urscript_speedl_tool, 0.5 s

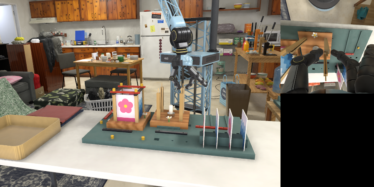R 230 326 1278, 6 100 -3, 97 -6 -24, 23, tips 0 -25 176, 30 121 160, 0 21 177, -30 120 161. Base. Camera 542, -1 27 96, 100 3 0

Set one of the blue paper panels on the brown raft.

speedl(in_tool([-0.042, 0.047, -0.088, -0.01, 0.01, 0.00]), a=5)
rq_move(221)
set_thumb([0.000, 0.004, 0.000])
set_index([0.000, -0.003, 0.000])
set_middle([0.000, -0.004, 0.000])
set_ring([0.000, 0.000, -0.001])
set_base([0.000, 0.000, 0.000])
